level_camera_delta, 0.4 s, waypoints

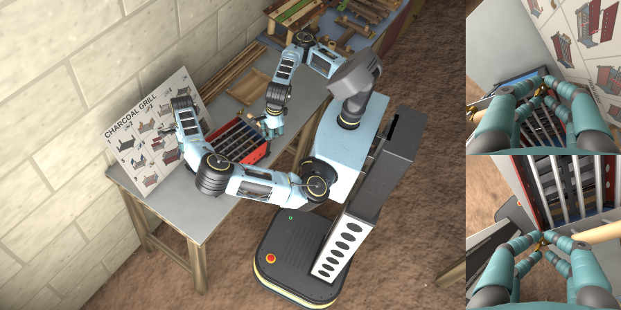R 175 1213 921, 0 100 0, -40 1 91, 2, tips 19 -10 131, 19 9 131, -19 10 131, -19 -10 131. L -131 1213 855, 0 100 0, -35 0 94, 2, tips 19 9 131, 19 -9 131, -19 -9 131, -19 9 131. Base. Camera 2157, 2 83 56, 100 -3 0

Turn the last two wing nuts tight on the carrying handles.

R500500500501637500501t500500500i500500500m500500500r500500501 L500501501500637500502t500501500i500500500m500499499r500500500 B500500500
